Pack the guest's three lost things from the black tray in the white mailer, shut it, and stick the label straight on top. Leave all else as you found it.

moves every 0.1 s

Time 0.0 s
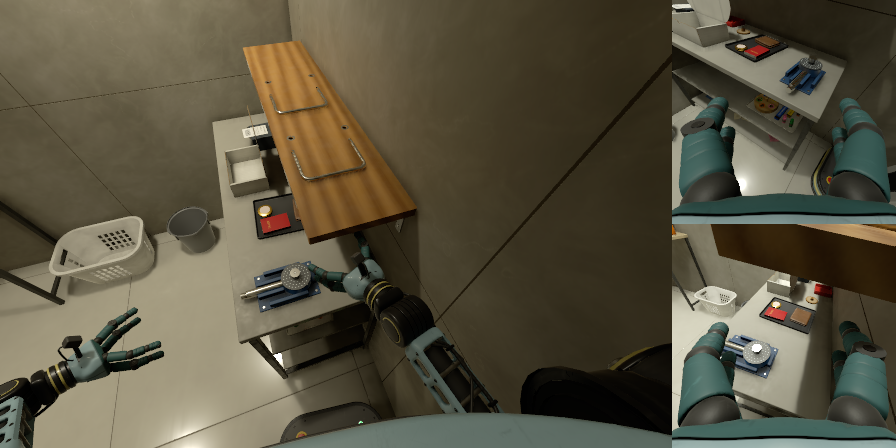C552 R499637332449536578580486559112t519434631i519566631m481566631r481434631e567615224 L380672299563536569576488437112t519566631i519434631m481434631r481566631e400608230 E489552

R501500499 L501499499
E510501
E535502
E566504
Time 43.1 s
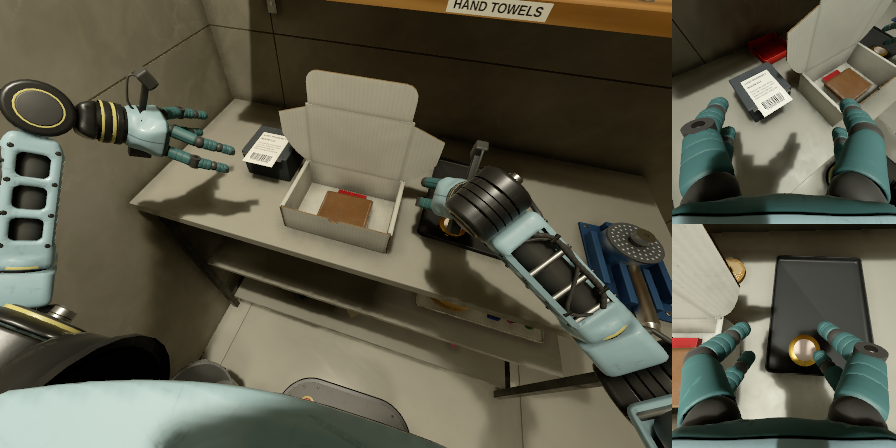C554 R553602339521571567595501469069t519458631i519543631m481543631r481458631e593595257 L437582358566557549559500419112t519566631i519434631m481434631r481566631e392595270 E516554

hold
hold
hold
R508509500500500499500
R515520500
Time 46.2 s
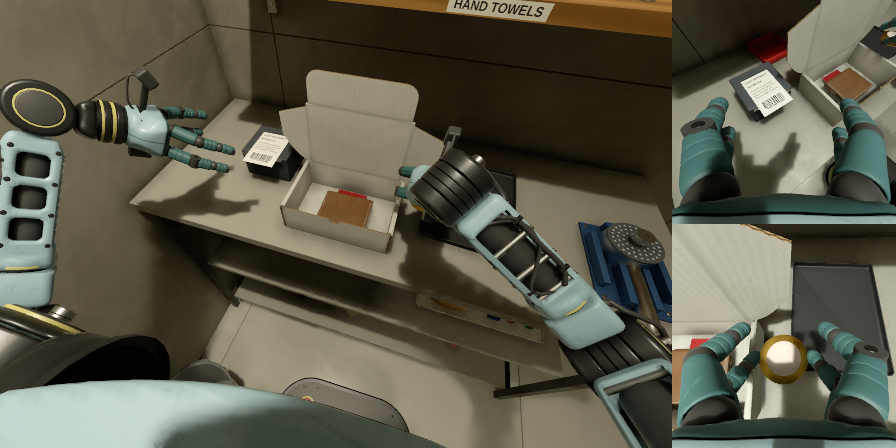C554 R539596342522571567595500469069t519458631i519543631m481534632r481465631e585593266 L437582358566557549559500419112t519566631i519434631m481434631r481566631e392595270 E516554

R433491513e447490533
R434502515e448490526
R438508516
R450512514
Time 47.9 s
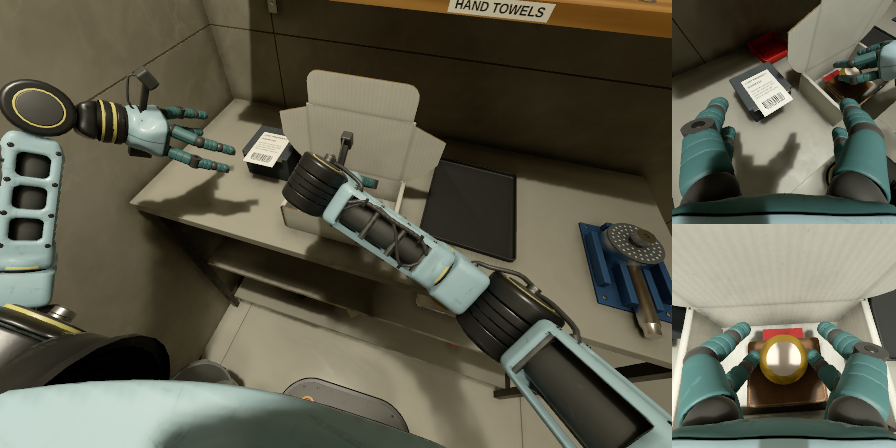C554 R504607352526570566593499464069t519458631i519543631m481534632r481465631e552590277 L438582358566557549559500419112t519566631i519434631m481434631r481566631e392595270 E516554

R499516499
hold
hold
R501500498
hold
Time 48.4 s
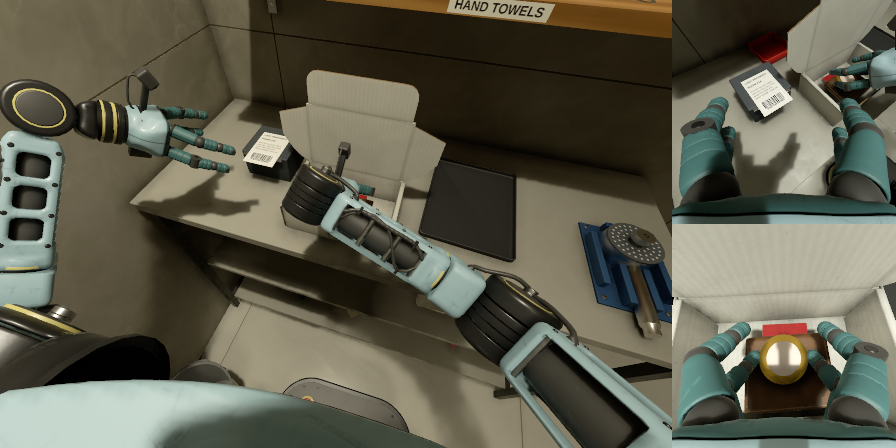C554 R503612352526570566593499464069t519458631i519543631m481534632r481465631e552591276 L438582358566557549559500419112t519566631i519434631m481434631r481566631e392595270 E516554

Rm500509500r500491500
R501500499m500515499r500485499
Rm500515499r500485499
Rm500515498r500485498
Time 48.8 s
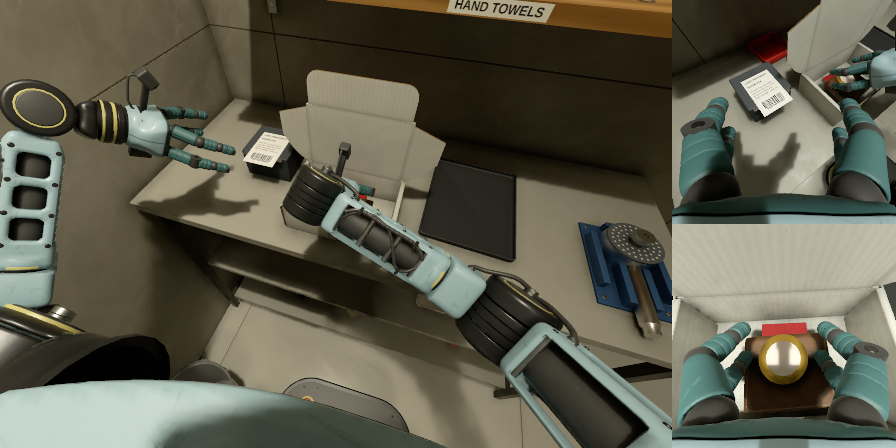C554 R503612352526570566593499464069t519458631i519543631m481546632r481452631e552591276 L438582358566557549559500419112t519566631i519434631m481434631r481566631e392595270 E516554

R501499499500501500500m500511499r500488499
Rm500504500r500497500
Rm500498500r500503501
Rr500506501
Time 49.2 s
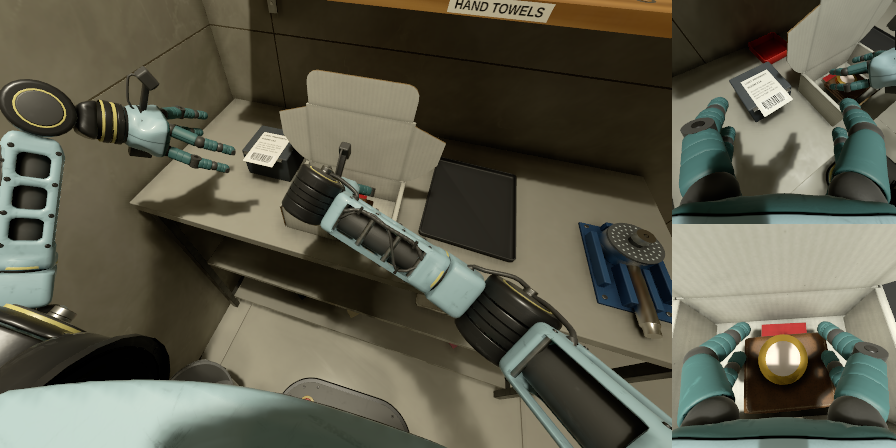C554 R503612352527570566593499463069t519458631i519543631m481552631r481448631e552591276 L438582358566557549559500419112t519566631i519434631m481434631r481566631e392595270 E516554

hold
Rm500498500
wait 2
R500492498t500512500i500488500m500488500r500511500 L510495496501500499500t500488500i500512500m500512500r500488500
R499484497r500512500 L521490493502499498500
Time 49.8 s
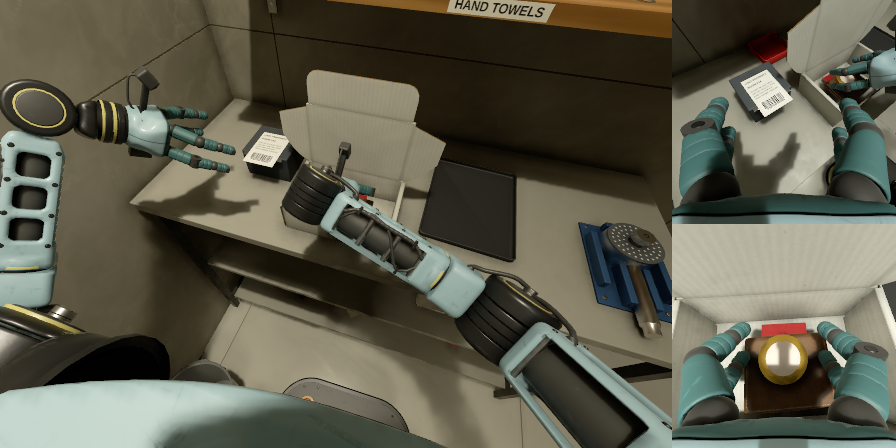C554 R503611352527570566593499463065t519460631i519541631m481547631r481452631e552590276 L438582358566557549559500419112t519564631i519436631m481436631r481564631e392595270 E516554

R499471495t500512500i500488500m500488500r500511500 L536483490503498496500t500489500i500511500m500511500r500489500
R500463493t500505500i500489500m500488500r500511500 L547478487503497495500t500489499i500511499m500510499r500490499
R506464491501498500500t500505500i500495500m500488500r500512500 L554474484504496494500t500489500i500511500m500511500r500489500
R515471491503496499500t500505500i500495500m500489500r500512500e517496503 L557472482504496493500t500489500i500511500m500511500r500489500
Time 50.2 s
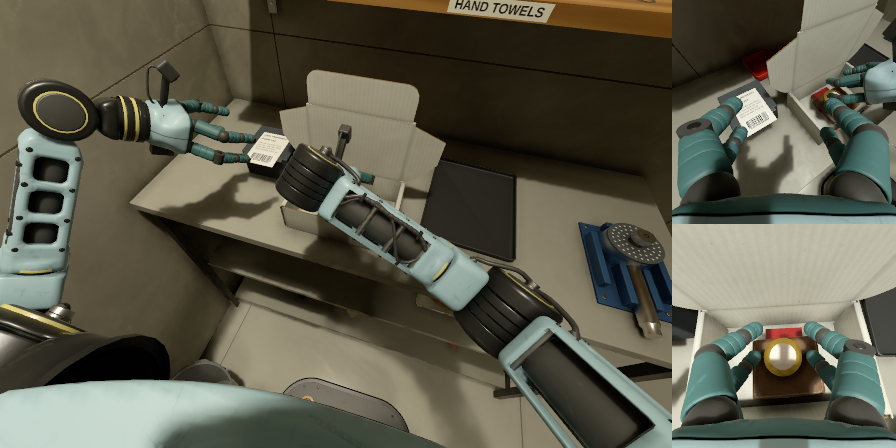C554 R503601350526570566593500464040t519471631i519528631m481533631r481466631e552588278 L452575355567552553562500422081t519548631i519451631m481450631r481550631e393596272 E516554

R532478489506493498500t500505499i500494499m500495499r500505499e539504497 L557470480503496492500t500488500i500512500m500512500r500488500
R548483487509490498500t500513497i500480495m500484496r500516496e559509489 L557469478503497492500t500488500i500512500m500511500r500489500
R561486485510487498500t500504499i500494499m500493499r500507499e573513478 L555469477503497492500t500488500i500511500m500511500r500489500
R567487485511485498500t500498501i500504501m500500501r500501501e579510467 L554469478504497491500t500488500i500512500m500512500r500488500
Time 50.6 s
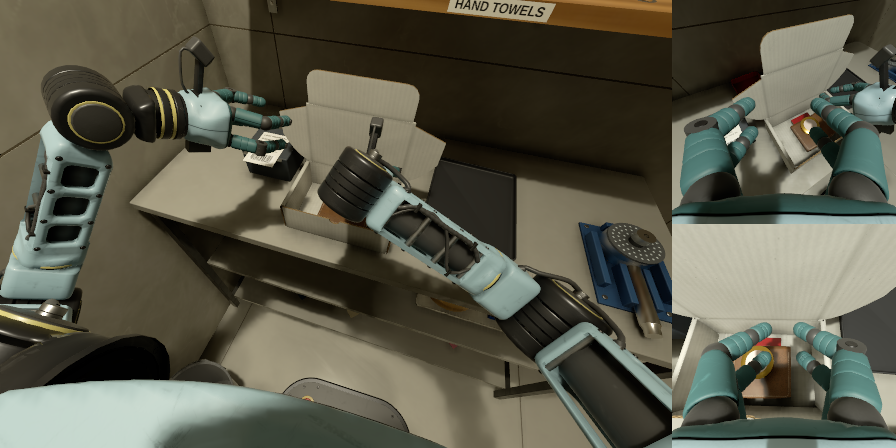C554 R517594346519564575597501474018t519481629i519515629m481520629r481479629e569590275 L471565348568545558566497425054t519534631i519464631m481463631r481537631e395593278 E516554

R569486485511485498500e579505458 L553470489505496490500t500495500i500511500m500512500r500488500
R569485487511485498500r500496501e577499450 L552471502506496489500t500495500i500505500m500505500r500495500
R568483490510485499500e573491445 L551473517508496488500i500505500m500505500r500495500
R567483495510485499500t500499500m500501500e566483442 L549474528508496487500t500493499i500509498m500508498r500492498
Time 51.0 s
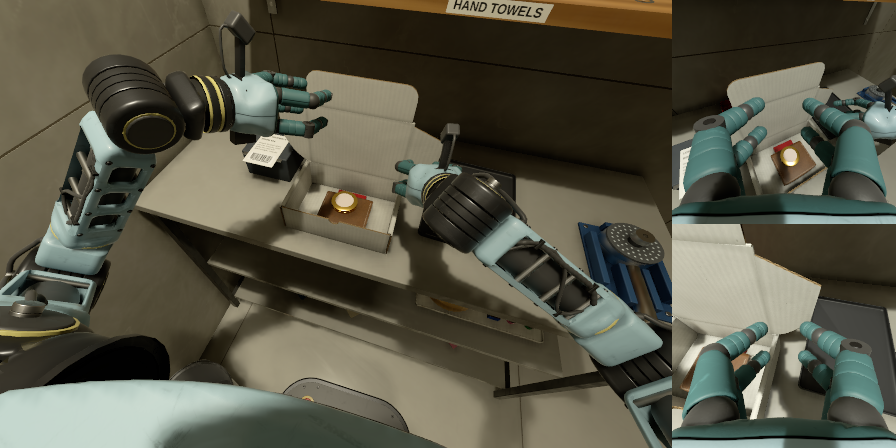C554 R539589343506553584600501492033t519476631i519525631m481525631r481475631e595591260 L489555348570532564569494428037t519526631i519472631m481472631r481528631e401591291 E516554

R559482504509486499500e553478449 L545477532508496488500t500499500i500502500m500502500r500498500
R550483515509487499500 L540480532508496490500m500501500r500499500
R538484527509488500500 L533485529507496491500
R529486536509489500500 L527488526506497492500i500499500
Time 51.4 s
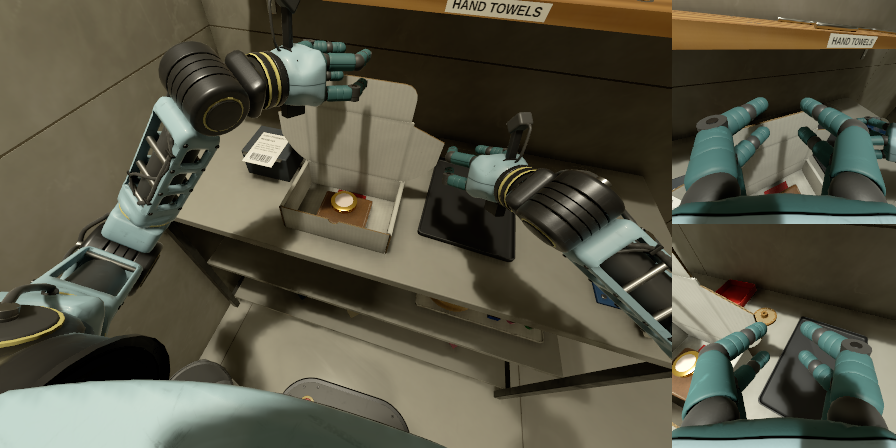C554 R557583347492544589600500509034t519475631i519525631m481525631r481475631e610584245 L503548359570518569571491430033t519525631i519475631m481475631r481525631e415593301 E516554

R522488539509490501500 L525490525506497493500
R516489537509491501500 L525492525506497493500
R504493528506494501500 L520498521505497495500
R493496518504496501500 L514504514504498496500
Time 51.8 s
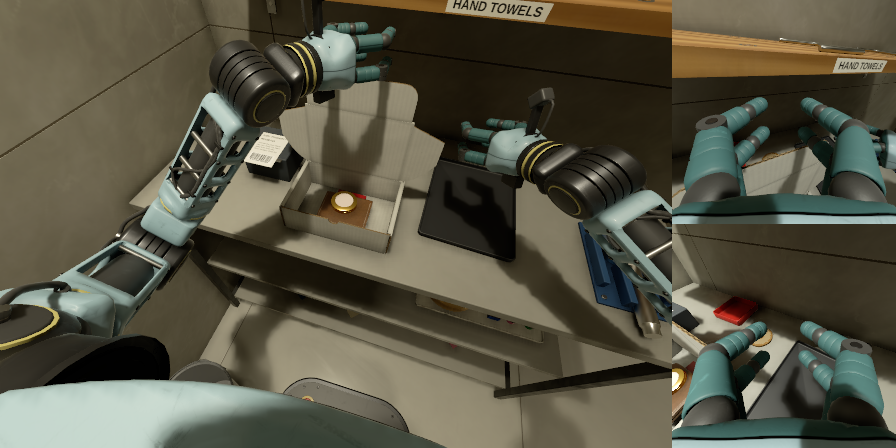C554 R563579360481536592598500520034t519475631i519525631m481525631r481475631e610582246 L512545368569508572573490432033t519525631i519475631m481475631r481525631e425594304 E516554

R489499509 L506506507
L502504503
hold
hold
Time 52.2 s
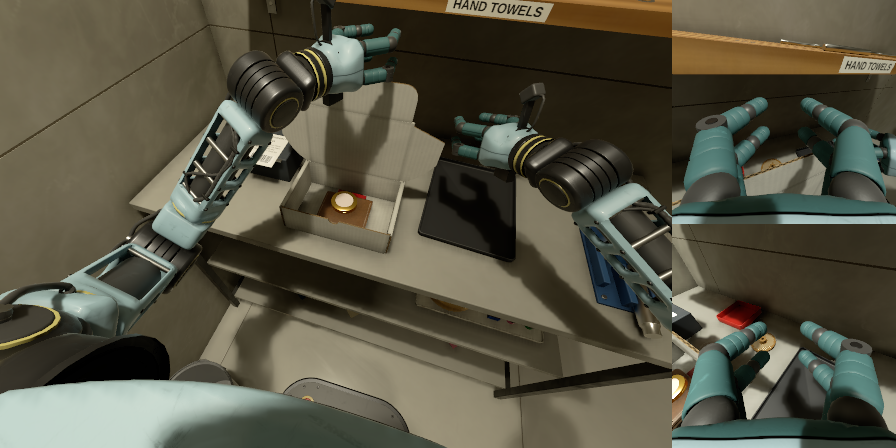C554 R561579362480534592598500521034t519475631i519525631m481525631r481475631e609583249 L514547370568505573573490433033t519525631i519475631m481475631r481525631e427596303 E516554

hold
R499499499
hold
R499499499 L498499499
L497499500
hold
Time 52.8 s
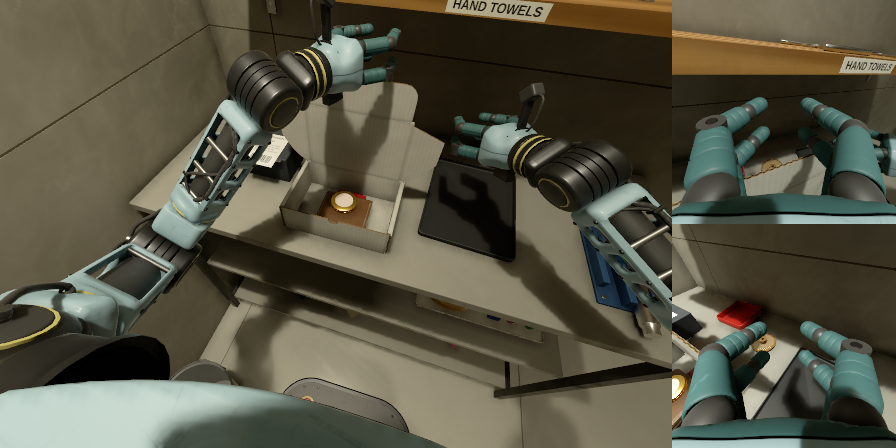C554 R560579362480534592598500521034t519475631i519525631m481525631r481475631e609583249 L513547370568505573573490433033t519525631i519475631m481475631r481525631e427596303 E516554

hold
hold
hold
L497503490
L495506482
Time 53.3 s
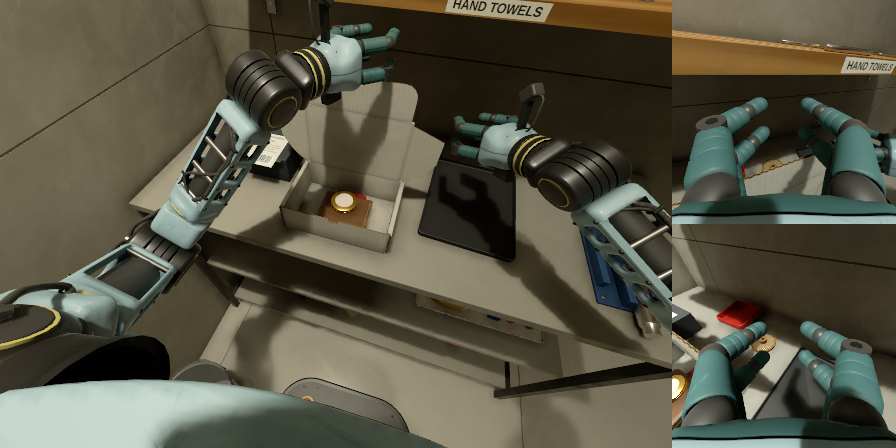C554 R560579362480534592598500521034t519475631i519525631m481525631r481475631e609583249 L513547370568505573573490433033t519525631i519475631m481475631r481525631e426596302 E516554

L493508476
L492509475
L492509475
L492510475e486509485
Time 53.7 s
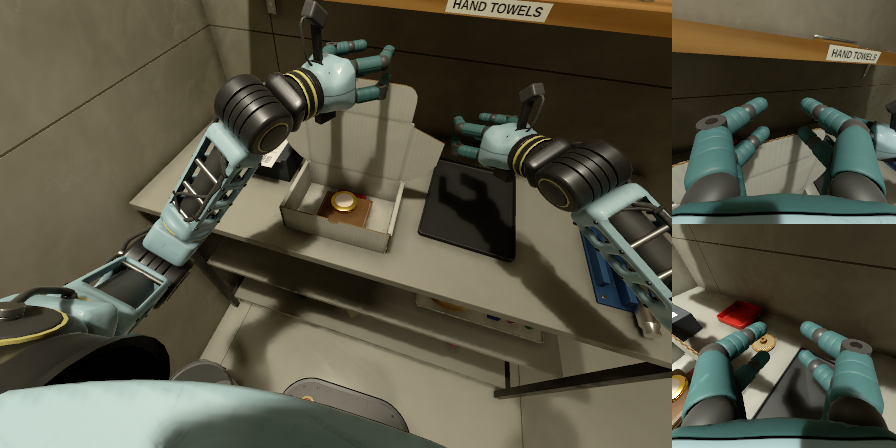C554 R561579362480534592598500521034t519475631i519525631m481525631r481475631e609583249 L510549362568505573573490433033t519525631i519475631m481475631r481525631e423600298 E516554

L492513476
L493518478499501499500m500499500
L494524481
L496529485
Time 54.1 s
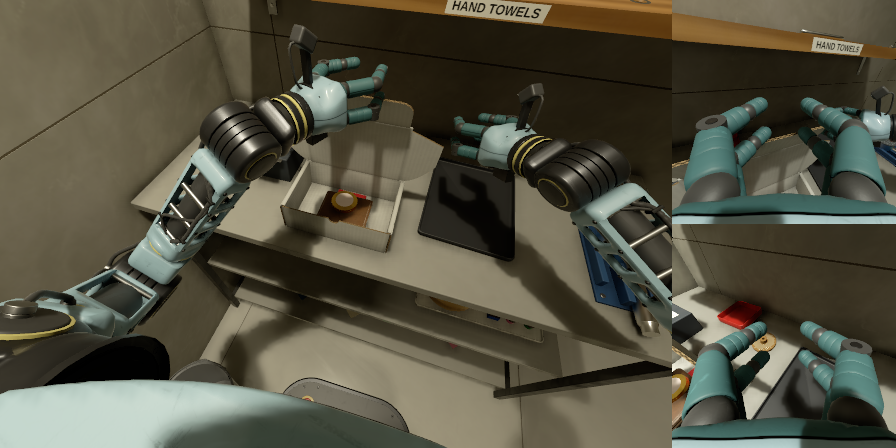C554 R561579363480534592598500521034t519475631i519525631m481525631r481475631e609583250 L508553354568504573573491432033t519525631i519475631m481477630r481525631e418603293 E516554

L497532489498500499500m500496501
L498531491
L498531494m500496501
L499531497m500496501e490507477
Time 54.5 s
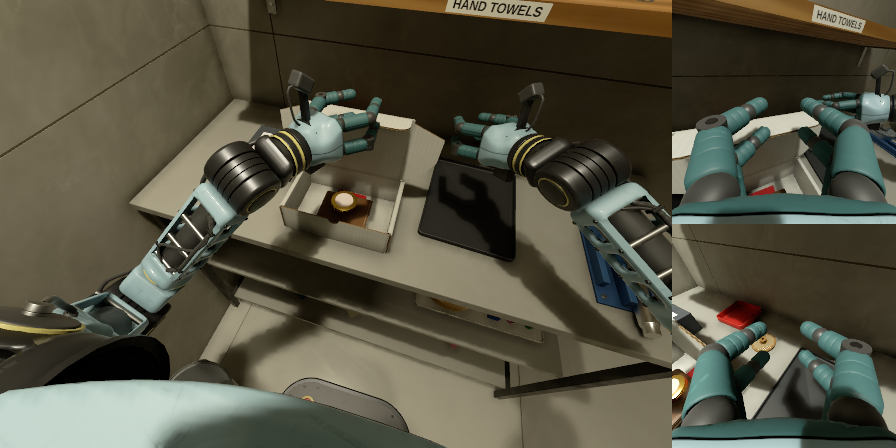C554 R561579363480534592598500521034t519475631i519525631m481525631r481475631e609583249 L506563350568505573573490433033t519525631i519475631m481476631r481525631e415607283 E516554

L501532503m500496501
L502530507
L503525509
L503518508m500496501
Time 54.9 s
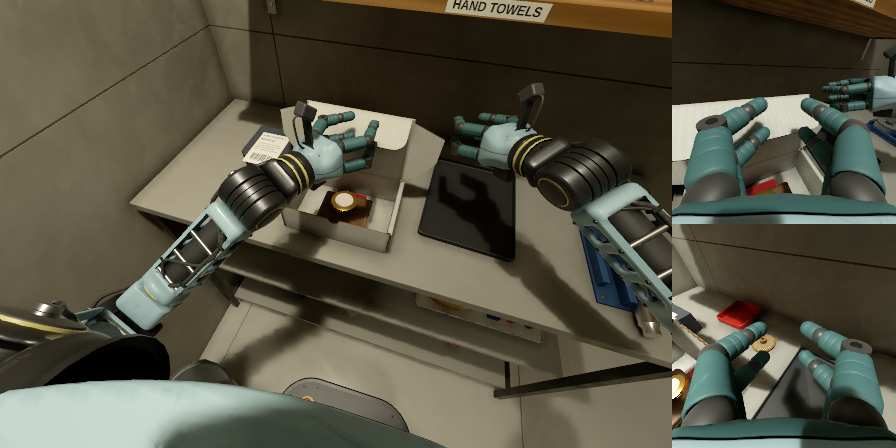C554 R561579363480534592598500521034t519475631i519525631m481525631r481475631e609583249 L507573351568505573573490432033t519525631i519475631m481476631r481525631e413609277 E516554

L500503501
L497489494
L496475492
L498466495e503491522
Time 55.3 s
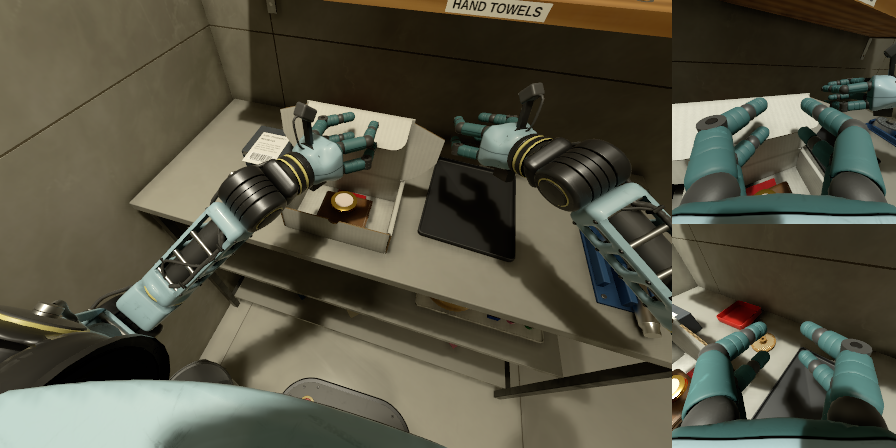C554 R561579362480534592598500521034t519475631i519525631m481525631r481475631e609583249 L507571350568505573573490433033t519525631i519475631m481475631r481525631e413609277 E516554

L501462503
L502463510
L499470511
L493479509m500500499
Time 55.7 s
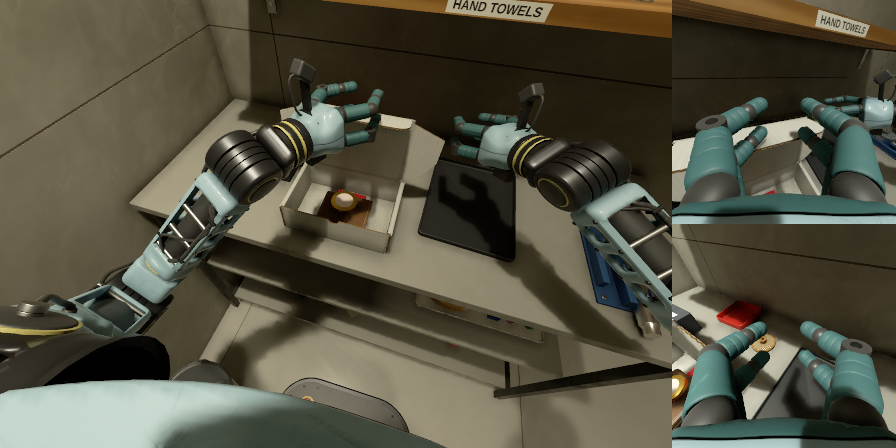C554 R561579362480534592598500521034t519475631i519525631m481525631r481475631e609583249 L507559353568505573573489433033t519525631i519475631m481472632r481525631e416605287 E516554

L484485510499501502500m500502499
L475488514498501504500
L467492521496502506500m500502500
L461495528496502507500e464469507
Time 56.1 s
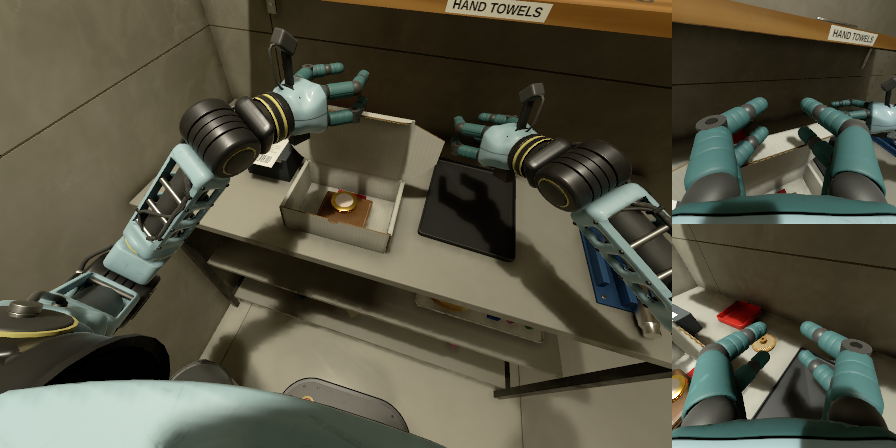C554 R561579362480534592598500521034t519475631i519525631m481525631r481475631e609583249 L500555358569510572573491432033t519525631i519475631m481474631r481525631e410599291 E516554

Re501497501 L456497533495503508500
L452499537495503508500
L451502538495503507500
L452507538495502506500
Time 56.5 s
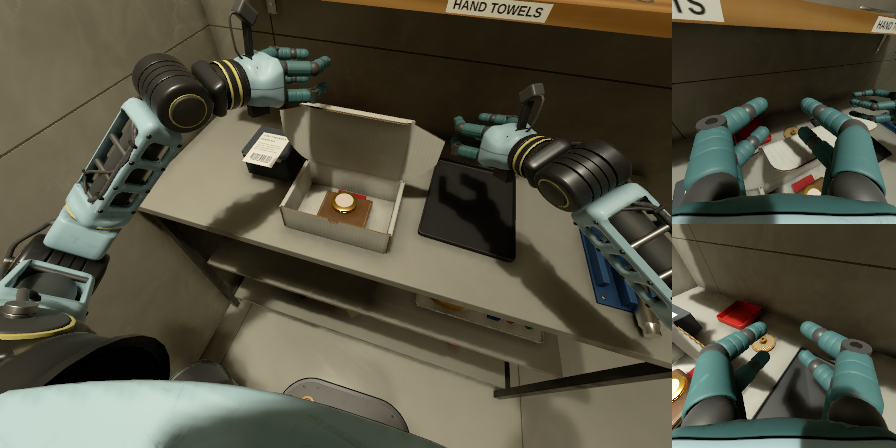C554 R561579362480534592598500521034t519475631i519525631m481525631r481475631e609582249 L485555370570521568571493429034t519525631i519475631m481475631r481525631e398587292 E516554

L456514537496502506500
L459521536497502506500
L463528534498502506500
L466532531499502506500
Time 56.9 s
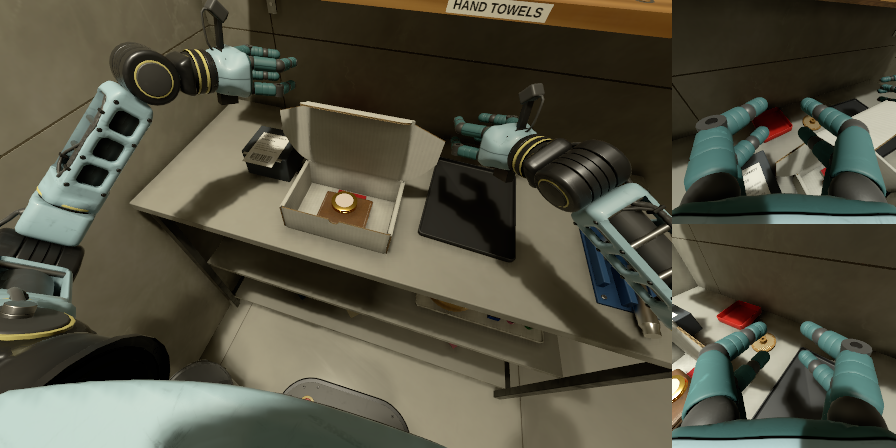C554 R561579362480534592598500521034t519475631i519525631m481525631r481475631e609582249 L470562383570528565569495428034t519525631i519475631m481475631r481525631e394583291 E516554

L471531526499502505500
L475529521500501504500
L481527517500501504500
L487525514500501504500
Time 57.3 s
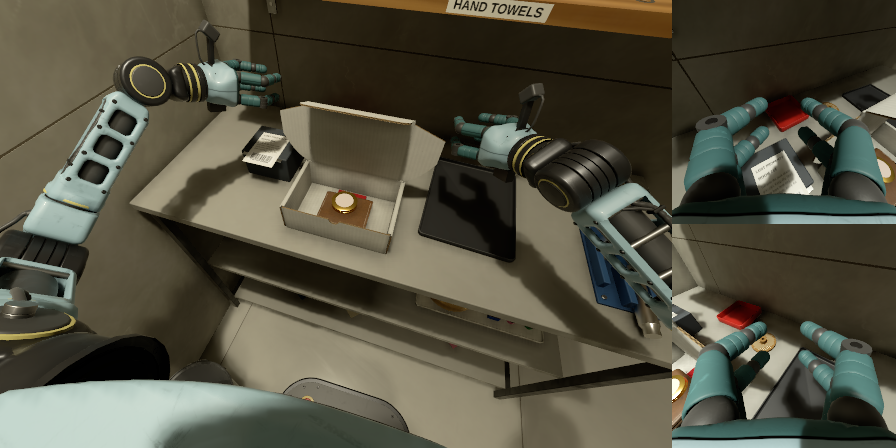C554 R561579362480534592598500521034t519475631i519525631m481525631r481475631e609582249 L461572391571532563567498426034t519525631i519475631m481475631r481525631e395584291 E516554

L498521510
L507515505
L509508501
hold
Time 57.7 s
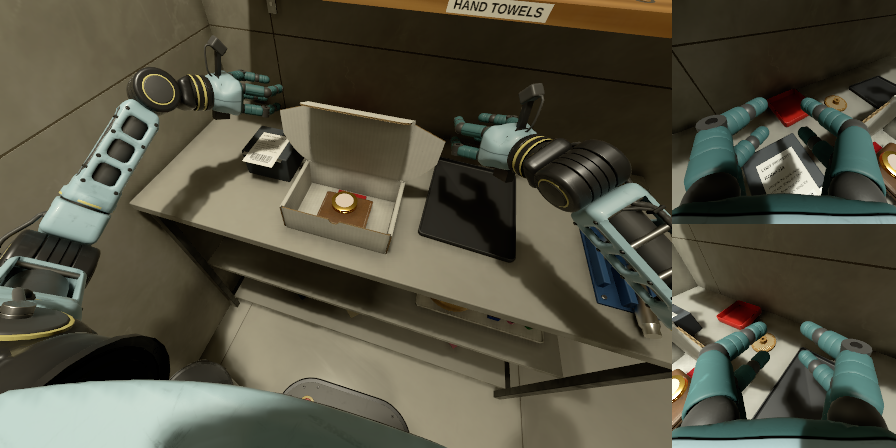C554 R561579362480534592598500521034t519475631i519525631m481525631r481475631e609582249 L461579394570534563567500425034t519525631i519475631m481475631r481525631e397586292 E516554

hold
hold
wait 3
L501499498
hold
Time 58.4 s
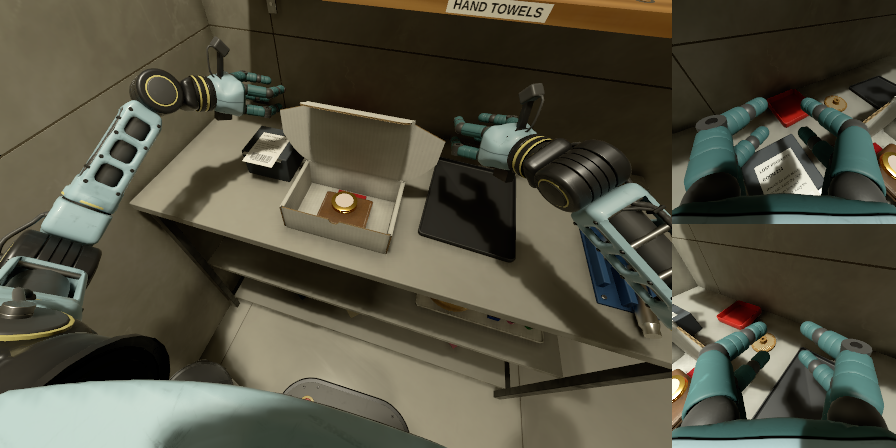C554 R561579362480534592598500521034t519475631i519525631m481525631r481475631e609582249 L462579394570534563567500426034t519525631i519475631m481475631r481525631e397586292 E516554

hold
hold
R494499492500501499500 L502500491
R487499486 L503500483500500501500
R483499481 L503499476
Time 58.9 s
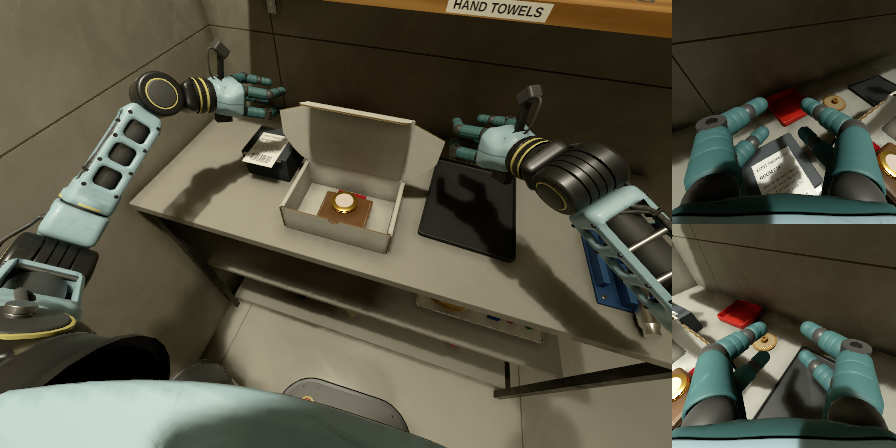C554 R559579360481534592598500521034t519475631i519525631m481525631r481475631e609583248 L462579392570534563567500426034t519525631i519475631m481475631r481525631e396586290 E516554

R482499479 L502499473
R483500478 L502499472
R483500477 L502500471
R480500478500497500500 L506499470500503500500
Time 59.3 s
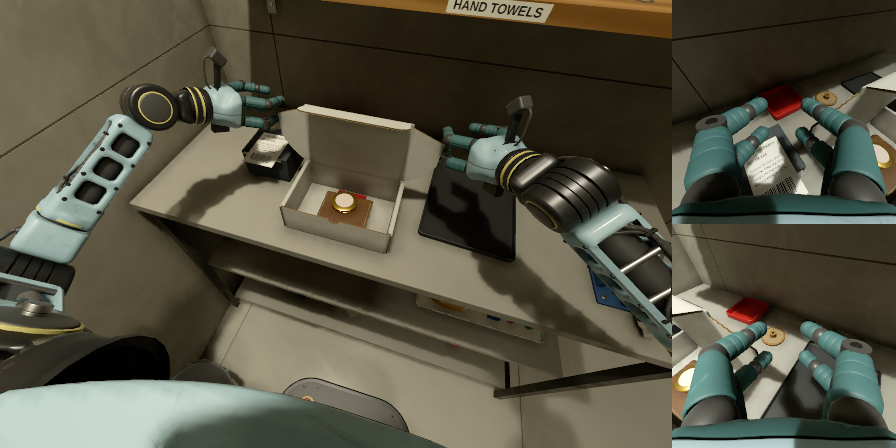C554 R553579353481534592598499520034t519475631i519525631m481525631r481480630e609585246 L462579383569535563567500426034t519525631i519475631m481475631r481520630e391585284 E516554

R476499482500493500500r500494501e501500499 L510498470500507500500r500506501
R472498489498487500500r500489503e502493505 L517498474499514501500r500511502
R470498496497482500500r500483505e502488511 L523498479497519502500r500517504
R471499503495478499500r500479505 L526498485496522504500r500520505
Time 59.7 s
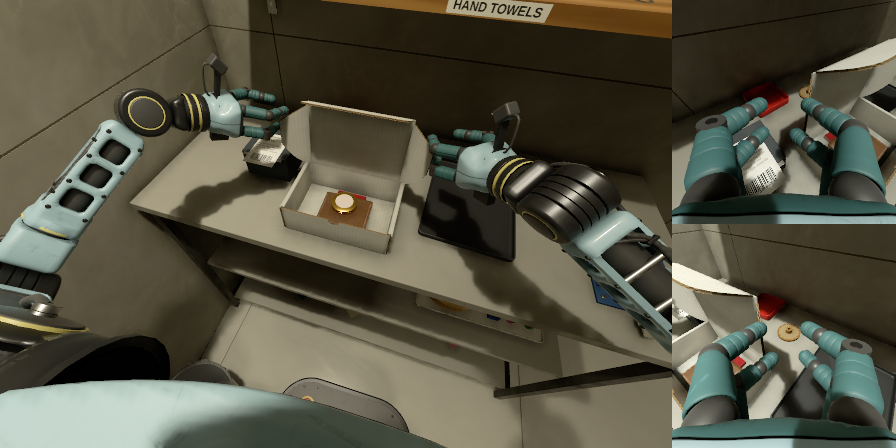C554 R544578349470536588595499532034t519475631i519525631m481525631r481483629e610584247 L467578374576536553557501418034t519525631i519475631m481475631r481517629e390585283 E516554

R475500508494477498500r500482503 L526500491496523505500r500518504
R480499510494476497500r500487502 L523499495497524505500r500513502
R484498509494476497500r500491501 L520499497498524506500
R488498509495477497500 L517498499498524506500
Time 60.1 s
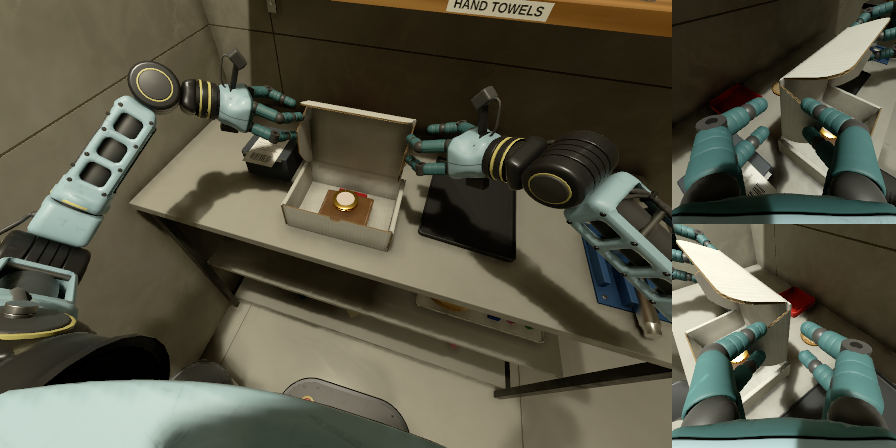C554 R536579351449544574582499557034t519475631i519525631m481525631r481469632e609577253 L475579371585543529532500405034t519525631i519475631m481475631r481531632e396584292 E516554

R490498508495477496500r500496500 L516498500499523507500r500503500
R491499507494478494500r500499500 L514498500499522509500r500502500
R491500504494479493500r500501500 L511500497500521510500r500500501
R490502493497481491500r500502500 L505502488503518510500r500499500
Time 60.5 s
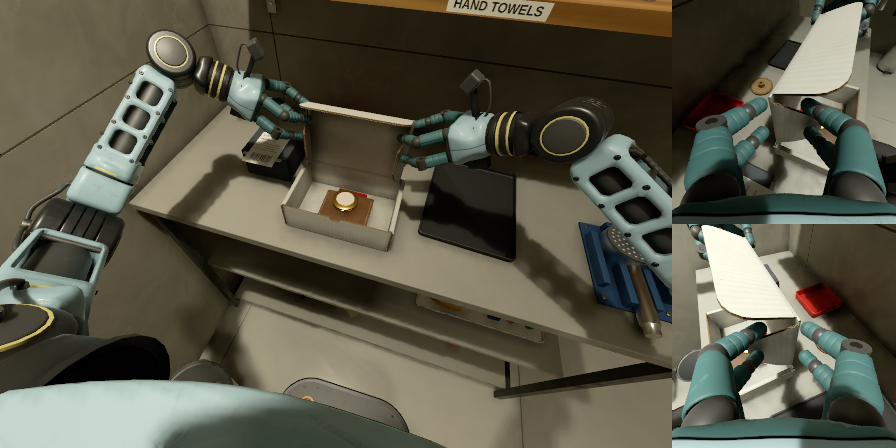C554 R532579354435552555564499577034t519475631i519525631m481525631r481468632e606573261 L479579371585552505505500400034t519525631i519475631m481475631r481531632e406580303 E516554

R488504482502484490500r500503500 L500504479507515507500r500498500
R488508473507489490500r500503500 L495508472512510504500r500497500
R488512470512494490500r500503500 L492512469515506500500r500497500
R489517469515497492500i500499500 L491517468517503498500
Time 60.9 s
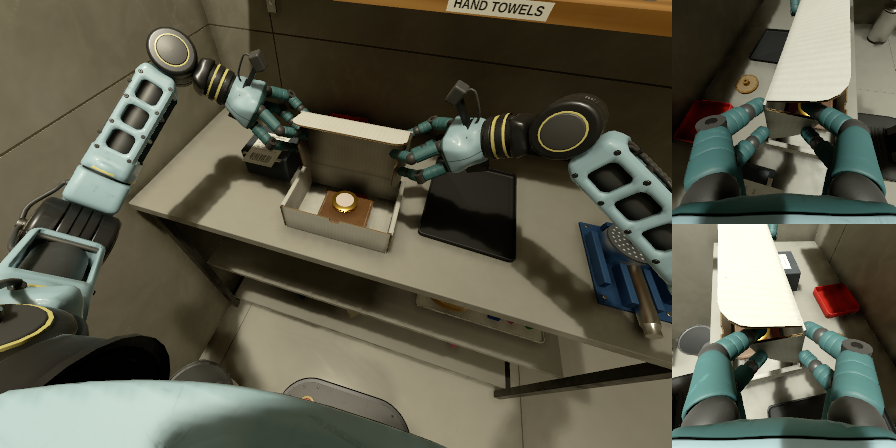C554 R528581347434557548551487585035t519475631i519526631m481525631r481473632e606573260 L478581363582557500491512401034t519525631i519474631m481475631r481527632e402581300 E516554

R490521471516499493500r500502499 L491521470517502496500r500498500
R492525473516498494500 L492525473516502495500
R494527476515497494500 L492527477516502496500r500499499
R496527479513496493500i500498499 L492526480515504499500i500502500
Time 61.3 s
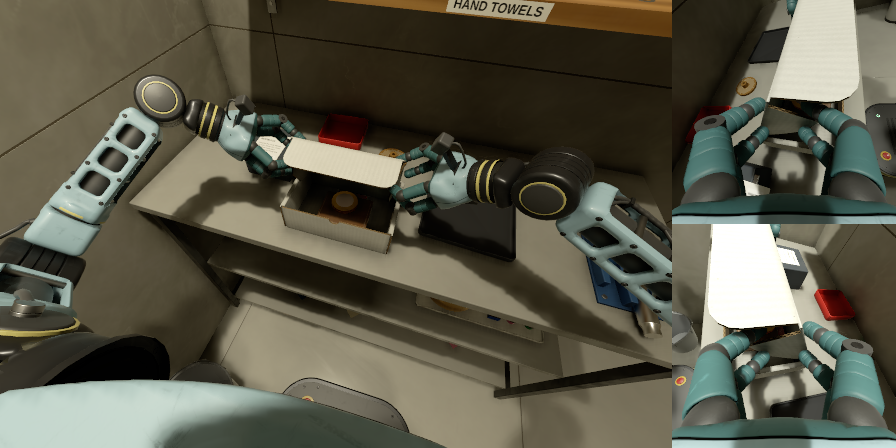C554 R526589338437552558548467582035t519475631i519526631m481525631r481475631e611578251 L475589354585552509490532406035t519525631i519474631m481475631r481525631e393586287 E516554

R498524482509495491500i500497499 L492524484514505502500
R500518485504495487500 L492518488511505508500
R501513489500496486500 L493513492508505512500i500503500
R501507493498497489500 L495507495
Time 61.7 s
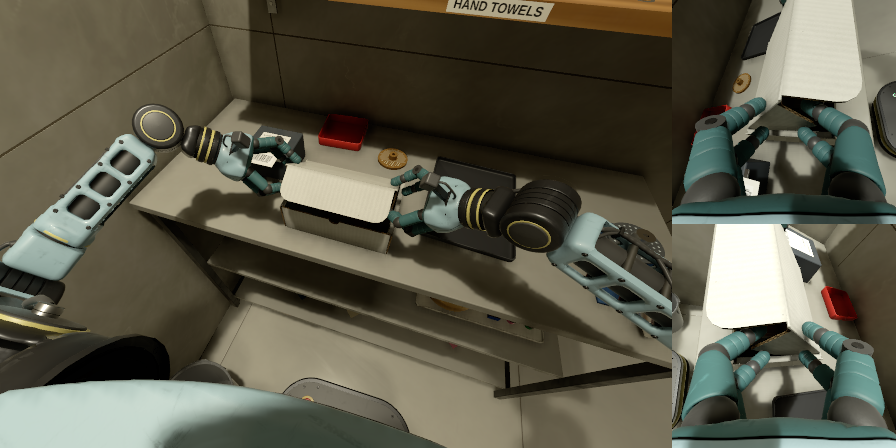C554 R525596333441556559538455581035t519475631i519526631m481525631r481475631e612579248 L473596350582556512483545412035t519525631i519474631m481475631r481524631e389586281 E516554

Ri500497500r500499501 L498503497502502506500
hold
Ri500497500 Li500502499
hold
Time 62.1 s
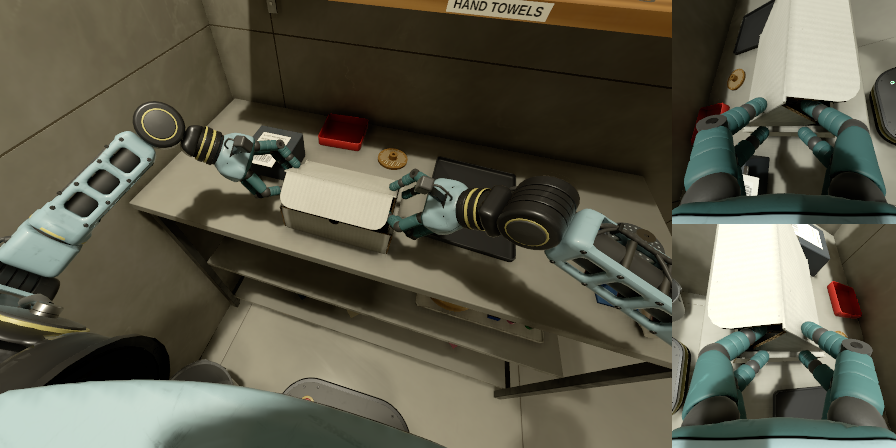C554 R526597332443560557534455582034t519475631i519525631m481525631r481474631e612578249 L472597350579560512479545414034t519525631i519475631m481475631r481524631e389584281 E516554

R502499499
R507499497e504494496
R512499494
R517499492i500497499
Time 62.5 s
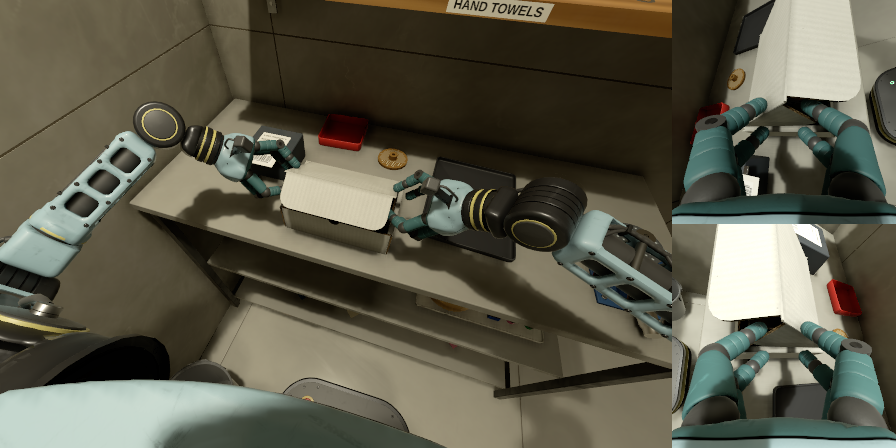C554 R528597331443560557534455582034t519475631i519525631m481525631r481474632e613577248 L472597350579560512479545413034t519525631i519475631m481475631r481524631e389584281 E516554

R520498491
R524498489i500499500
R525496488i500502501 Li500502500
R518492489
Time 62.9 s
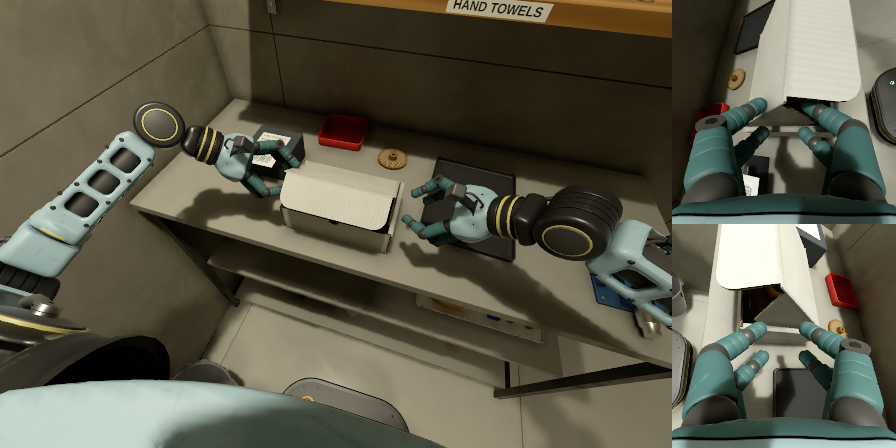C554 R536597328443560557535455582033t519475631i519524631m481525631r481474632e617574240 L472597350579560512479545413034t519525631i519475631m481475631r481524631e389585281 E516554

R505484492499500499500i500502500
R487475496
R472467498498500499500
R463463500498500499500
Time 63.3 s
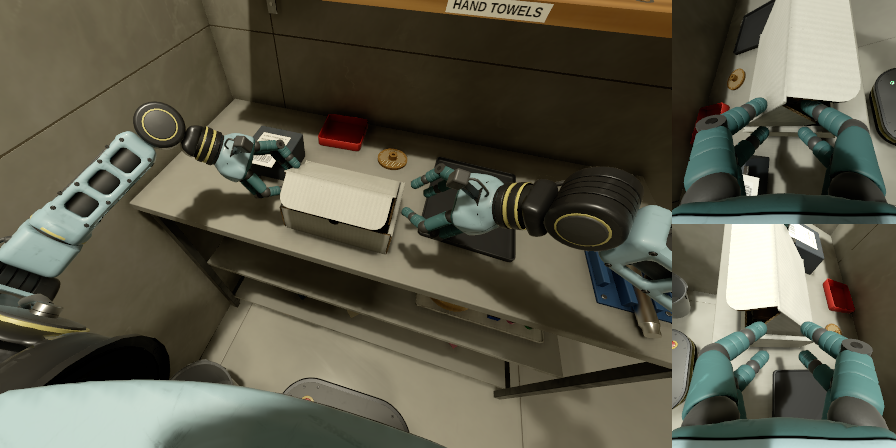C554 R531588327444561556534456583034t519475631i519525631m481525631r481474632e617572243 L472597350579560512479545413034t519525631i519475631m481475631r481524631e389584281 E516554

R459464501497499499500
R456469503e477493547
R454477506498498500500
R449489509498499501500
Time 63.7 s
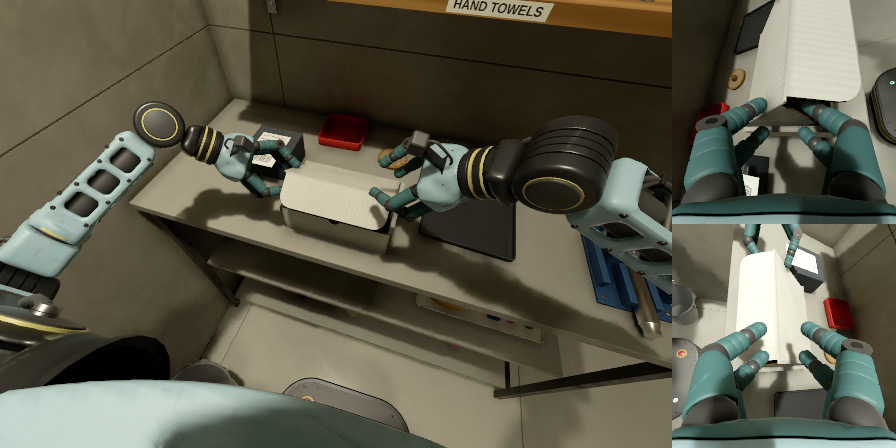C554 R516578328444563553532458585034t519475631i519525631m481525631r481474632e609570259 L472597350579560512479545413034t519525631i519475631m481475631r481524631e389584281 E516554

R446499512497499501500
R445506512497499502500
R448508511497499502500
R456511509497499502500
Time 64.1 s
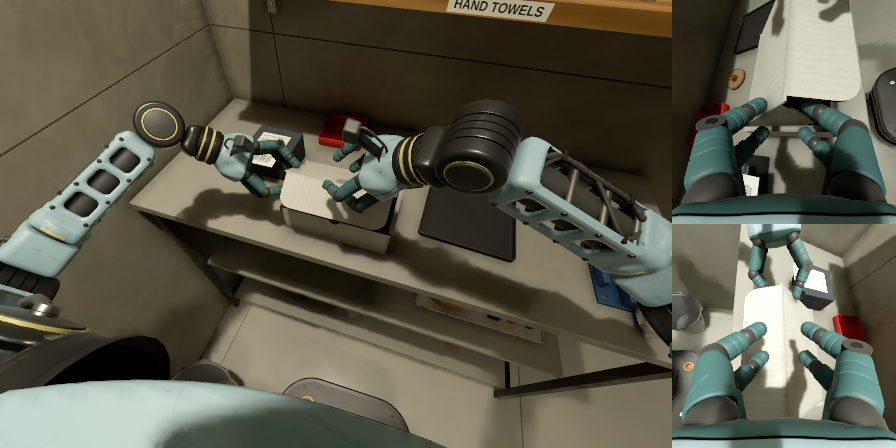C554 R498580333442565549532462587034t519475631i519525631m481525631r481474632e596571272 L472597350579560512479545413034t519525631i519475631m481475631r481524631e389584281 E516554

R467514508498500501500
R481517506
R491517504 L500499499
R498512502 L495499500
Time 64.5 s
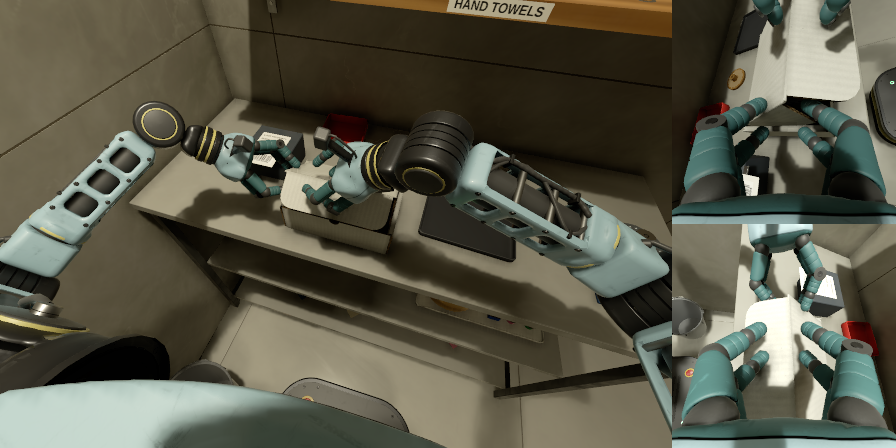C554 R491585335442565549532464587034t519475631i519525631m481525631r481474631e588573277 L472597350579560512479545413034t519525631i519475631m481475631r481524631e389584281 E516554

Re501500499 L489499502
R501502499 L483499503
R501500499500500500500r500500499 L480499504
L476498506i500500499
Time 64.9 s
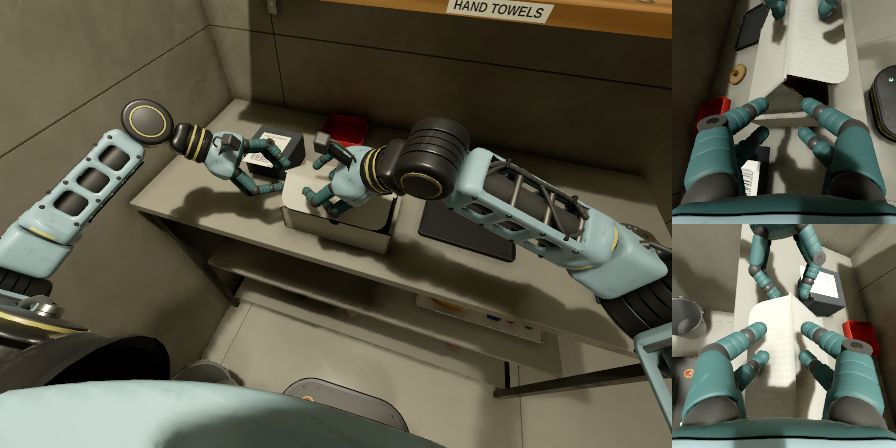C554 R491587335442565549532464587034t519475631i519525631m481525631r481475631e589573276 L466597351579560512479545413033t519525631i519476631m481475631r481524631e388584280 E516554

L474497508i500499500
Rr500501500 L479495510498499500500
L488493512495497501500
L502488516490495501500
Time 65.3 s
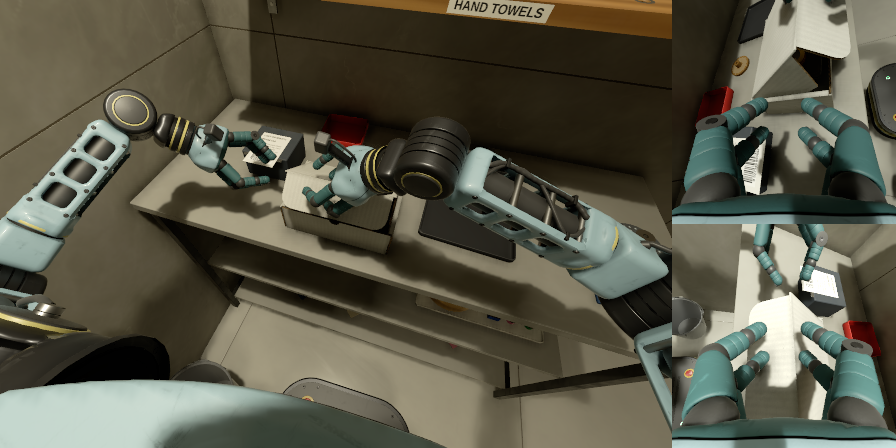C554 R491587335442565548532464587034t519475631i519525631m481525631r481475631e589573276 L460596355579560511480542411033t519525631i519476631m481475631r481525631e387582280 E516554

L514483521486492502500
L523480527483491502500
L528479530482490503500
L534481532482489504500
